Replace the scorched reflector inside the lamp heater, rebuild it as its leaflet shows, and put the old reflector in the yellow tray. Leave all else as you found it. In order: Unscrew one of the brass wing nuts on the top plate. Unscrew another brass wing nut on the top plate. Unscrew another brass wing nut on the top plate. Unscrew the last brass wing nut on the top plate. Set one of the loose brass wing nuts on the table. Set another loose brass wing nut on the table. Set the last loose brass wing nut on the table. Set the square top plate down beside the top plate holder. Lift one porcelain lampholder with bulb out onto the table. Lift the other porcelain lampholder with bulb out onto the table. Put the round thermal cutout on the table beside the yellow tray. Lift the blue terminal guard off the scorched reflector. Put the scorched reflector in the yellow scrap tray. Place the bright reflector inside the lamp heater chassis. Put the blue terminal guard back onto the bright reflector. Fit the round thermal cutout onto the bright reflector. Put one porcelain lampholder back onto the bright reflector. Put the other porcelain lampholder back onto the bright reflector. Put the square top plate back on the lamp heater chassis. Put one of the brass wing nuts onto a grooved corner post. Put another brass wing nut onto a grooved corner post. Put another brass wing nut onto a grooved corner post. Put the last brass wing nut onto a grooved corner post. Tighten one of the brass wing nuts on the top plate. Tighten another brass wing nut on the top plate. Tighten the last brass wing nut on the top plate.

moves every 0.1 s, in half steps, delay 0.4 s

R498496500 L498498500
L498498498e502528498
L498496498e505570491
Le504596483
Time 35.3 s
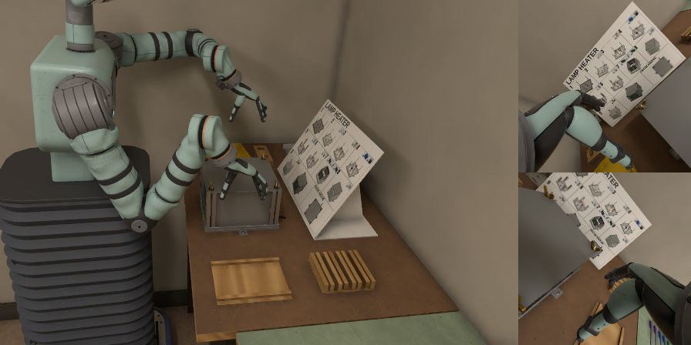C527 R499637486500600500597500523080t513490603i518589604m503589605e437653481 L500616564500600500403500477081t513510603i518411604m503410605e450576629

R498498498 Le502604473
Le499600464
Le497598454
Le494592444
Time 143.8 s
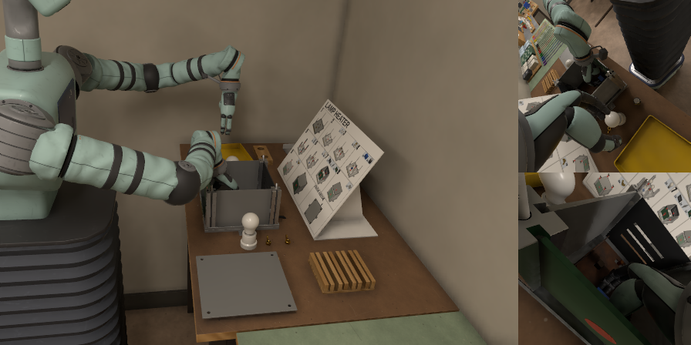C527 R484668525475597495595525518027t513519605i520559605m506559605e465610448 L482627575492591540483459590038t513486604i520436605m505435605e418600598

Rt500505500i500494500m500495500
Rt500505500i500494500m500495500
Rt500503500i500497500m500495500
Rt500505498i500498499m500498499
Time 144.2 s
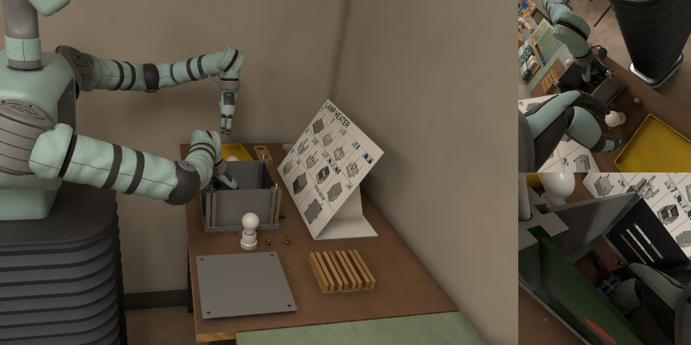C527 R484668525475597495595525518023t513522605i520558606m506558605e465610448 L482627575493591540483459590038t513486604i520436605m505435605e418600599

Rt501513495i499494497m499495497
Rt502521492i499490497m499492496
Rt502521492i498490497m499491496
hold
R496494498i498489496m500490496
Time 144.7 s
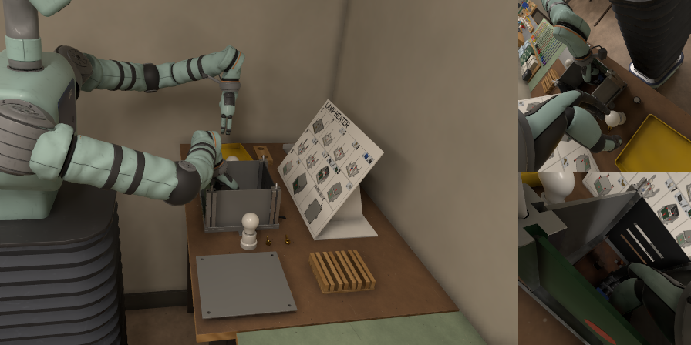C527 R485668525475597495595525518015t513525605i520553606m506553606e465610448 L482627575493591540483459590038t513486604i520436605m505435605e418600599

R497490497
R499488497
R499490497
R497488497
R497484497
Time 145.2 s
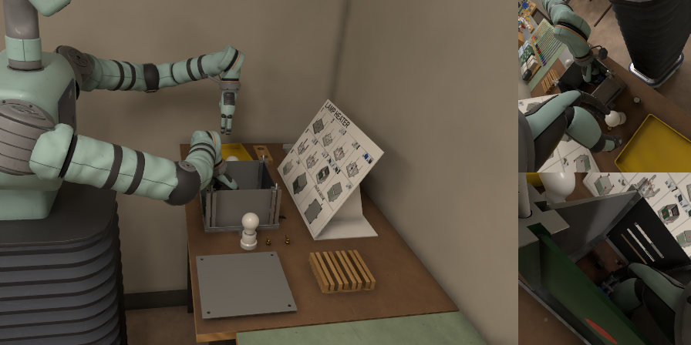C527 R484669525475597495595525518013t513528604i519553605m505553605e465610448 L482627575493591540483459590038t513486604i520436605m505435605e418600599

R498474499
R496460498
R497434497
R499412497
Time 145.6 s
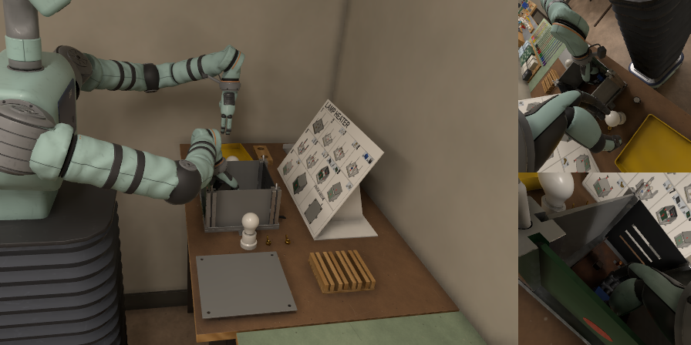C527 R484667525475597495595526518012t513528604i520553605m506553605e466609448 L482627575493591540483459590038t513486604i520436605m505435605e418600599

R499398497
R499394497
R504396486
R508404471
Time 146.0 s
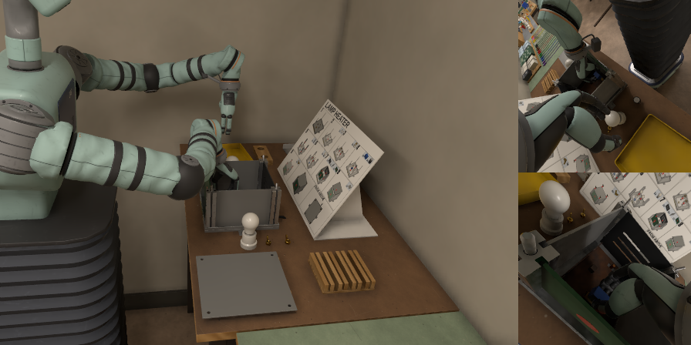C527 R484658525475597495595525518012t513528604i520553605m506553605e468605447 L482627575493591540483459590038t513486604i520436605m505435605e418600599

R520432443
R532462418e519490427
R538480403e515506415
R540492400e510508413
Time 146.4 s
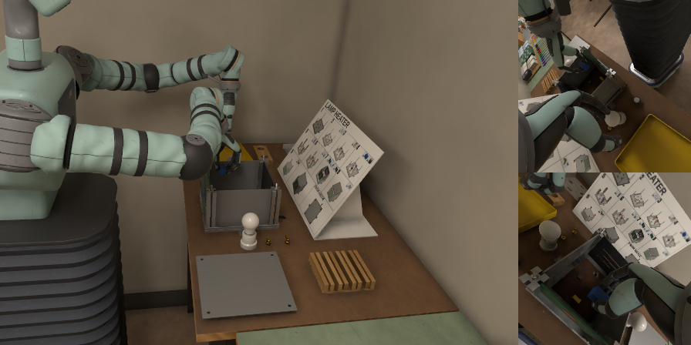C527 R485636524475597495595525518012t513528604i520553605m506553605e472593446 L482627575493591540483459590038t513486604i520436605m505435605e418600599

R540494400e504508412
R537494401e497508413
R537494401e491510417
R538494403
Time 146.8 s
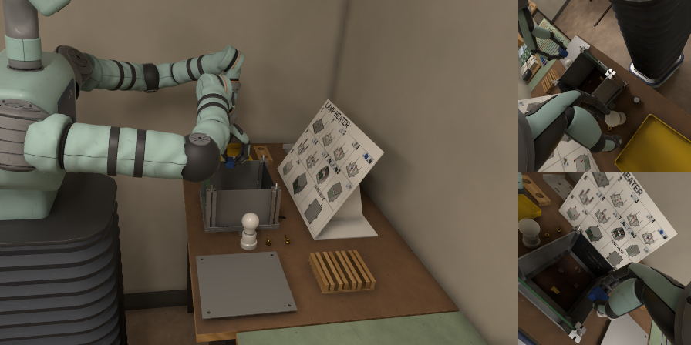C527 R491626508475597496595525518012t513528604i520553605m506553605e476588431 L482627575493591540483459590038t513486604i520436605m505435605e418600599

R536494409
R531494420
R517496451
R504498480
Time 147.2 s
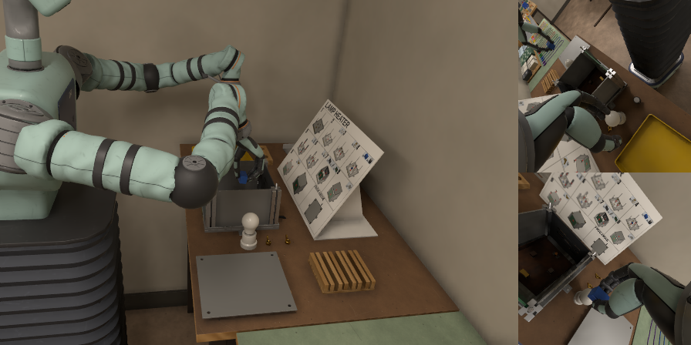C527 R500625487475597496595525518012t513528604i520553605m506553605e476590411 L482627575493591540483459590038t513486604i520436605m505435605e418600599

R500498496
hold
hold
hold
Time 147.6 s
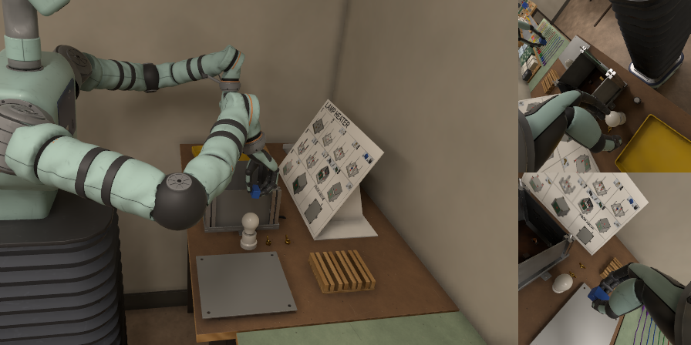C527 R507624471475597496595526518012t513528604i520553605m506553605e473590398 L482627575493591540483459590038t513486604i520436605m505435605e418600598

hold
hold
L497498497
Rt503518493m498490495
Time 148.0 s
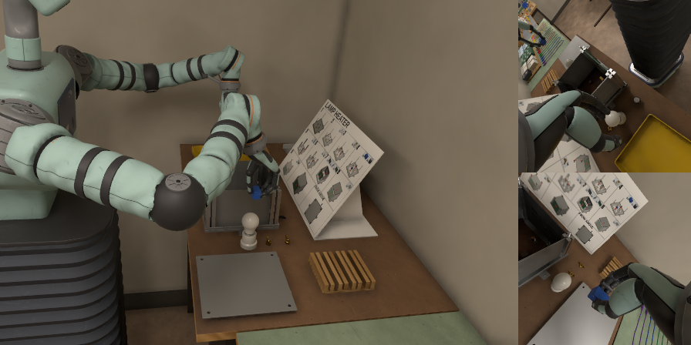C527 R507624470475597495595526518012t513528604i520553605m506553605e473590398 L482627575493591540483459590038t513486604i520436605m505435605e418600598

hold
L498498499
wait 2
Lt500501501i500499501
Lt499506502i500493502m500496501
